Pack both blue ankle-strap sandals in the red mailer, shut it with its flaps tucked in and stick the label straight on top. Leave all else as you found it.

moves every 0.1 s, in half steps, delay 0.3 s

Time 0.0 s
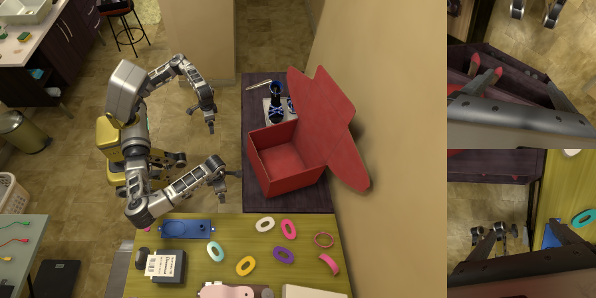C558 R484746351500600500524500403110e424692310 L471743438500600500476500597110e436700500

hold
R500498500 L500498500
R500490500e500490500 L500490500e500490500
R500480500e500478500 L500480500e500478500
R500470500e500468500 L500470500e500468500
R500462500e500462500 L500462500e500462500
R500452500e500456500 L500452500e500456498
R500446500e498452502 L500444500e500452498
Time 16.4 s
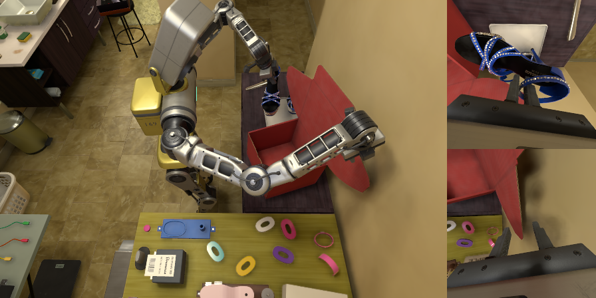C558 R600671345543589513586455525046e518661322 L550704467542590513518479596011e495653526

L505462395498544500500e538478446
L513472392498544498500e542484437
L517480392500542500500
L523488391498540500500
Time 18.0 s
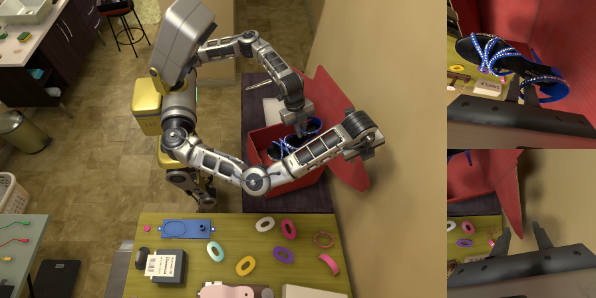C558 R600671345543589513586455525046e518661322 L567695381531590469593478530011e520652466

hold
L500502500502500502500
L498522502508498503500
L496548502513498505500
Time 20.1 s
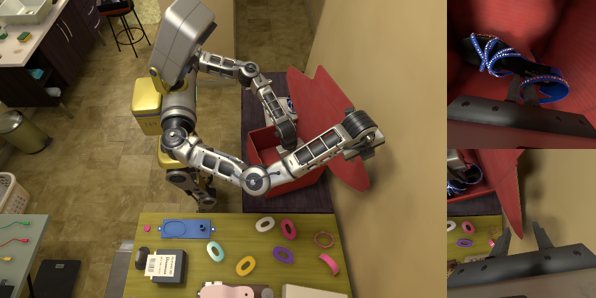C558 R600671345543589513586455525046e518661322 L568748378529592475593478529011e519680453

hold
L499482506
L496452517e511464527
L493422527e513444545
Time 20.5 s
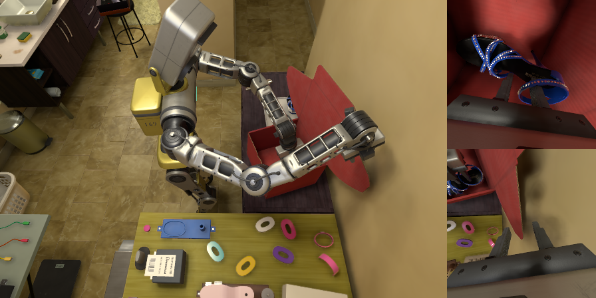C558 R600671345543589513586455525046e518661322 L568748378529592475593478528035e519680453

L489404533e511438551
L481406544502510500500e507440564
L471422563504522498500
L460444581501534494500
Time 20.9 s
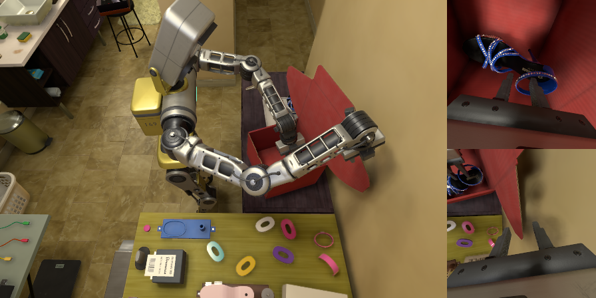C558 R600671345543589513586455525046e518661322 L567739381529592475593478529035e521673459

L454464593501540494500
L454478599501542494500
L456484601499540494500e463494623
L459490603497540494500e452498618
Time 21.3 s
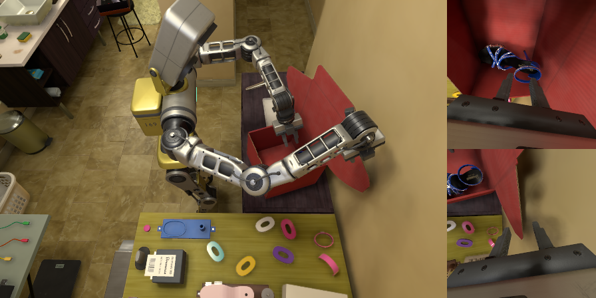C558 R600671345543589513586455525046e518661322 L561722394528592472596475515035e521663477

L461494607497540492500
L467498608497538492500
L471500608497536492500
L475502609499536492500
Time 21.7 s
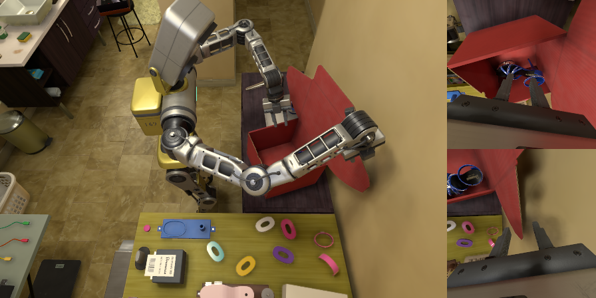C558 R600671345543589513586455525046e518661322 L552718416524590464594470487035e514661503

L482504611499536492500e421514573
L490506612501536492500e420510563
L498508613501534490500e431512548
L506512612503534488500e440512537
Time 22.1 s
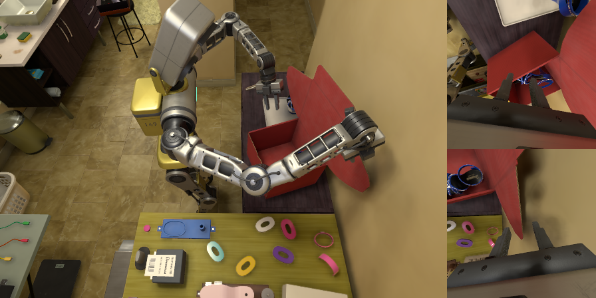C558 R600671345543589513586455525046e518661322 L546717439518588456585464463035e499665525

L514514611505534487500
L526518608509532487500
L541520602510532485500
L558524590514532484500
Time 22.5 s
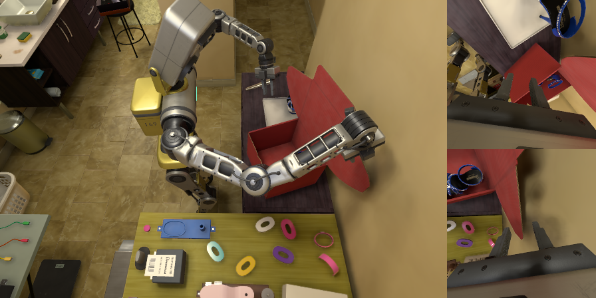C558 R600671345543589513586455525046e518661322 L545719463513587453570458443035e483668536

L576526574518532484500
L585526547523530486500e564502463
L586524517523528486500e570496454
L581520487519526488500
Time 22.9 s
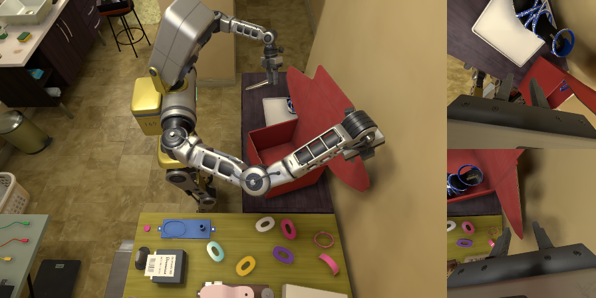C558 R600671346543589513586455525046e518661322 L554723485512589456550456425035e481670537

L575516464517524488500
L566512445515522490500
L555508432511522493500
L544506427509520493500
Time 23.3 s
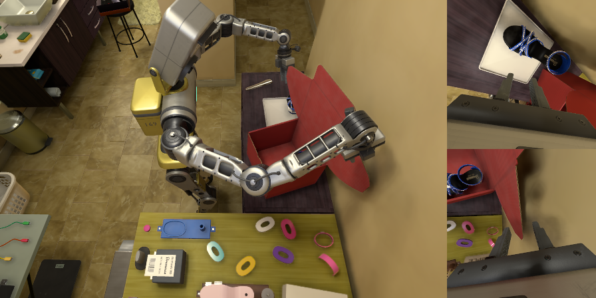C558 R600671345543589513586455525046e518661322 L571728490512593466529464411035e495670528

L535504432507518493500
L525502449504512496500
L511500475502506498500
hold
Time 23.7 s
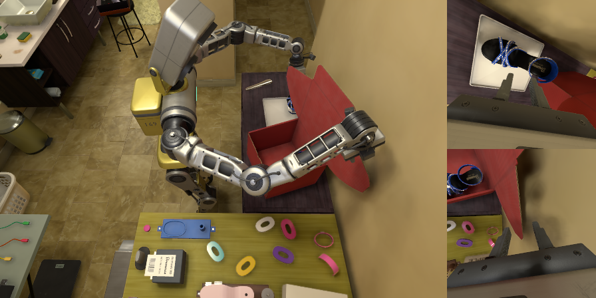C558 R600671345543589513586455525046e518661322 L583730477512595472512471405035e508672514

hold
hold
R500500500 L506520497500502498500
L512540495500506496500e505514487
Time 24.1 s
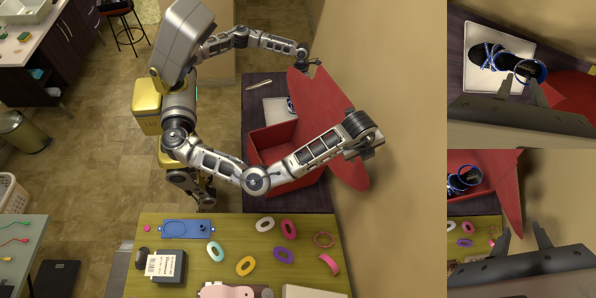C558 R600671345543589513586455525046e518661322 L586731470512596473506472404035e512672508

L512552495500504496500
L508552499
L506552501
L506546501
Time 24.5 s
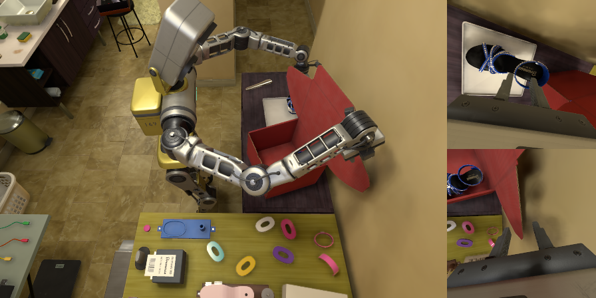C558 R600671346543589513586455525046e518661322 L588735470513595473504472404035e512674507

L504528500
L502510500
hold
hold
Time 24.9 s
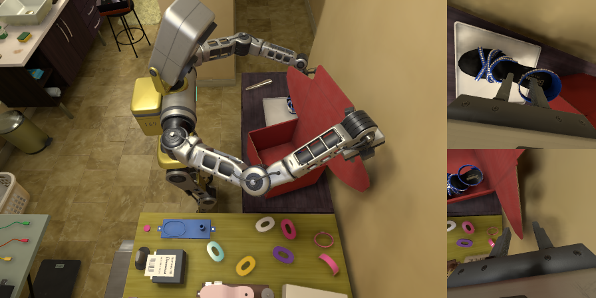C558 R600671346543589513586455525046e518661322 L589746470514595473503472404035e513679504

L500500500500500500466
hold
hold
hold
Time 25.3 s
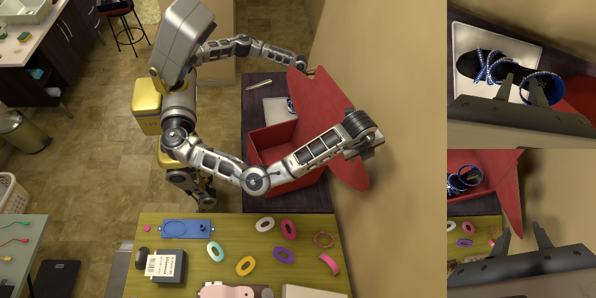C558 R600671345543589513586455525046e518661322 L589747470514595473503472404035e513680503

hold
hold
L498496500
L500476500
L500452500
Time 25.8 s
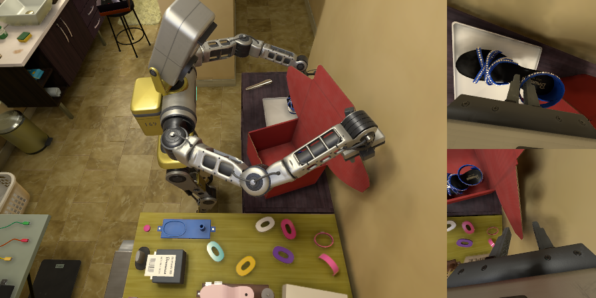C558 R600671345543589513586455525046e518661322 L590747470514595473503472404010e513680503

L502436498
L500438500
L500460500
hold
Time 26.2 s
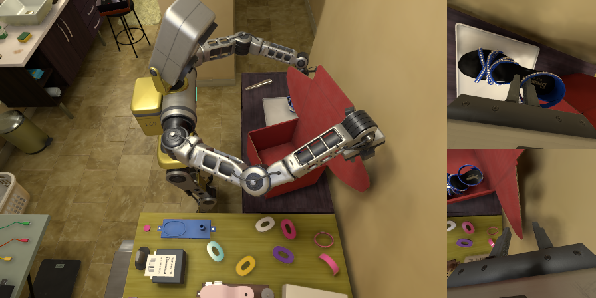C558 R600671346543589513586455525046e518661322 L589741470514595472503472404010e513678504

hold
hold
L491496531502490500500e488488523
L479494567502480502500e471484549
L461488591504470502500e455484571
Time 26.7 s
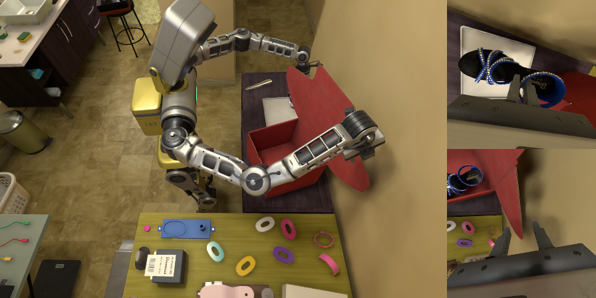C558 R600671346543589513586455525046e518661322 L589734470514595472503472404010e513675506

L445486590504464504500e436482581
L426478576504458504500e428476582
L410474558507456505500e420474577
L401466535506456503500e418472565
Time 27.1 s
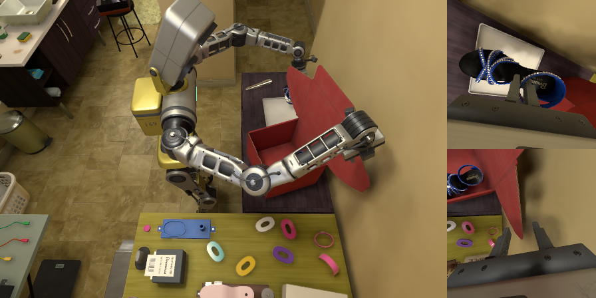C558 R600671346543589513586455525046e518661322 L585734481517596476516473405010e507672515

L397462513506456503500
L398458489507456505500
L404454472509456505500
L413450455506458501500
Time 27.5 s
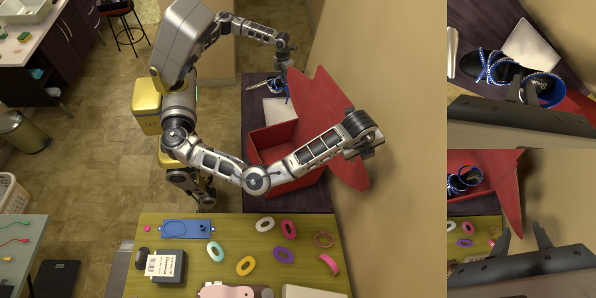C558 R600671346543589513586455525046e518661322 L567728495521597486546477414010e490667532

L421448442506458499500
L434446429504458500500e519472488
L447446417502460500500e541462473
L460448410502462500500
